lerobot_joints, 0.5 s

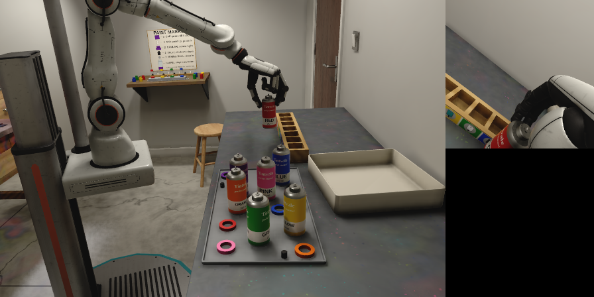R joints -3 1 116 -42 29 39, 654 -3 187, 11 -4 -99, 95 -28 12, 44, tips 22 32 177, 34 98 177, 9 98 178, -14 61 79, -31 59 72. Torso joints 481. Base. Camera 142 -1244 517, 23 90 -36, 96 -27 -6
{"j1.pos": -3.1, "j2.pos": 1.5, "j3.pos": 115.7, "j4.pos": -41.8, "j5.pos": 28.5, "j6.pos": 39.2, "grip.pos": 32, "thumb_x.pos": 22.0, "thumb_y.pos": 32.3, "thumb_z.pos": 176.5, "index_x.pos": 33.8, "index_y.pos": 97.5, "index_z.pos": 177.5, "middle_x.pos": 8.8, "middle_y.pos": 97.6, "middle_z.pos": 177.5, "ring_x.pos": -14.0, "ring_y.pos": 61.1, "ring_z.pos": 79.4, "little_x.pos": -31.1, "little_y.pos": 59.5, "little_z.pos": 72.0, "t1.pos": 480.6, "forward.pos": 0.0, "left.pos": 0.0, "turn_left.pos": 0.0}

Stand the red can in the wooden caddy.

{"j1.pos": -14.2, "j2.pos": 14.5, "j3.pos": 99.2, "j4.pos": -51.5, "j5.pos": 39.4, "j6.pos": 50.3, "grip.pos": 21, "thumb_x.pos": 22.7, "thumb_y.pos": 51.3, "thumb_z.pos": 172.5, "index_x.pos": 32.7, "index_y.pos": 89.6, "index_z.pos": 175.6, "middle_x.pos": 8.6, "middle_y.pos": 89.1, "middle_z.pos": 174.8, "ring_x.pos": -14.2, "ring_y.pos": 61.5, "ring_z.pos": 79.1, "little_x.pos": -30.6, "little_y.pos": 59.5, "little_z.pos": 72.0, "t1.pos": 480.6, "forward.pos": 0.0, "left.pos": -0.2, "turn_left.pos": 0.0}
